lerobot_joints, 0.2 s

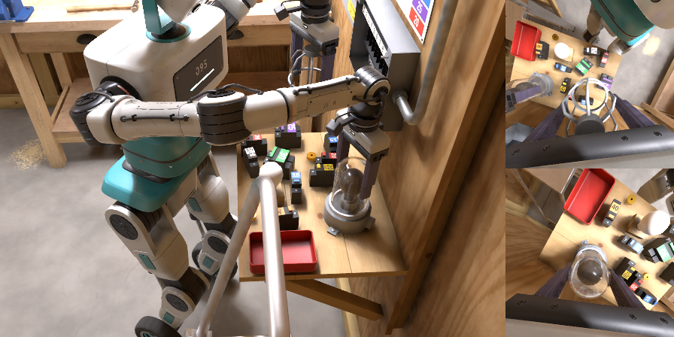R joints 108 1 -108 60 115 -84 1, 534 11 127, 0 0 -100, -81 59 0, 84. L joints 142 42 -113 114 -50 89 -58, 351 170 252, 0 0 -100, -85 53 0, 106. Torso joints 369. Base. Camera 699 -778 902, -35 64 -69, 89 46 -2
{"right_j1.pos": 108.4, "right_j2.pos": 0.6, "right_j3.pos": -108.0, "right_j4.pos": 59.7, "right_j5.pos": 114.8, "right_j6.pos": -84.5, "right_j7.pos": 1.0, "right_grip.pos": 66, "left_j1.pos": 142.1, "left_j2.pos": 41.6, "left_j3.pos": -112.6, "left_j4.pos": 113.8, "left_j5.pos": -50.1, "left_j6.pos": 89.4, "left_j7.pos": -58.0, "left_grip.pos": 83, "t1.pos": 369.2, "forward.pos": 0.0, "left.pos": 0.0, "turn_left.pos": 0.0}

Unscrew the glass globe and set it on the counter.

{"right_j1.pos": 106.4, "right_j2.pos": 1.5, "right_j3.pos": -104.2, "right_j4.pos": 60.0, "right_j5.pos": 111.1, "right_j6.pos": -86.6, "right_j7.pos": -27.6, "right_grip.pos": 57, "left_j1.pos": 142.2, "left_j2.pos": 41.5, "left_j3.pos": -112.5, "left_j4.pos": 113.8, "left_j5.pos": -50.1, "left_j6.pos": 89.4, "left_j7.pos": -58.0, "left_grip.pos": 74, "t1.pos": 369.4, "forward.pos": -0.2, "left.pos": 0.0, "turn_left.pos": 0.0}
